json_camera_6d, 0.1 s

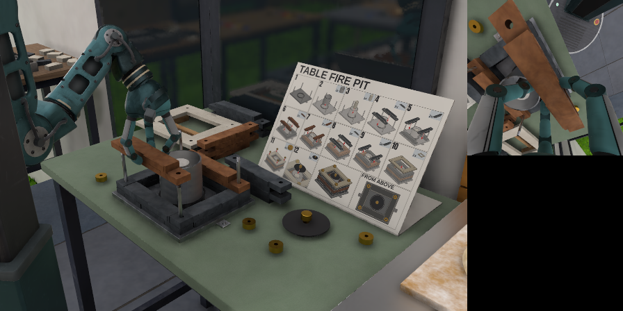R -177 -7 1055, 2 90 44, -96 -11 27, 40, tips 0 -26 150, 30 17 153, -22 12 150. Base. Camera 603, -2 -90 -44
{"arm": {"position": [-0.177, -0.007, 1.055], "rotation": [-0.294, 0.427, -0.855, -0.956, -0.112, 0.273], "gripper": 0.040, "thumb": [0.000, -0.026, 0.150], "index": [0.030, 0.017, 0.153], "middle": [-0.022, 0.012, 0.150]}, "base": [0.000, 0.000, 0.000]}

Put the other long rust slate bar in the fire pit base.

{"arm": {"position": [-0.177, -0.002, 1.057], "rotation": [-0.294, 0.426, -0.856, -0.956, -0.113, 0.272], "gripper": 0.025, "thumb": [0.000, -0.020, 0.148], "index": [0.012, 0.007, 0.146], "middle": [-0.012, 0.007, 0.145]}, "base": [0.000, 0.000, 0.000]}
